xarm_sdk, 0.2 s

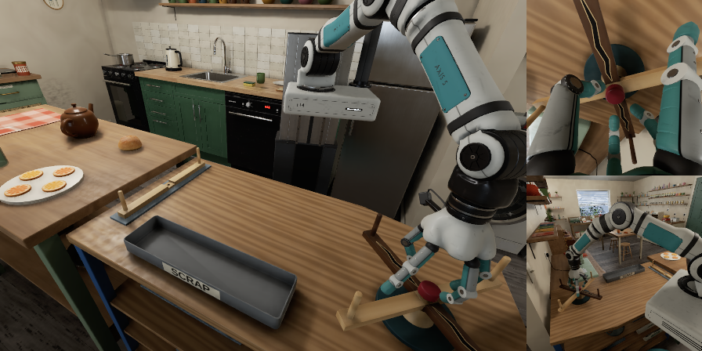R 700 233 118, 7 2 -100, 73 68 7, 54, tips 0 -35 146, 109 -35 133, 20 29 146, -20 28 146, -109 -35 133. Camera 1040 -64 510, -85 -10 -52, -15 99 4
arm.set_servo_cartesian([700.0, 232.7, 117.6, 176.0, 1.9, 133.1])
arm.set_gripper_position(292)
arm.move_thumb(0.0, -35.4, 146.4)
arm.move_index(108.7, -35.1, 133.0)
arm.move_middle(20.5, 28.6, 146.5)
arm.move_ring(-20.5, 28.3, 146.5)
arm.move_little(-108.8, -35.1, 133.0)

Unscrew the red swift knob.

arm.set_servo_cartesian([705.7, 235.1, 98.1, 179.6, 0.4, 130.7])
arm.set_gripper_position(247)
arm.move_thumb(0.0, -33.4, 146.4)
arm.move_index(112.7, -37.1, 129.0)
arm.move_middle(19.5, 26.6, 146.5)
arm.move_ring(-19.5, 26.3, 146.5)
arm.move_little(-112.8, -37.1, 129.0)
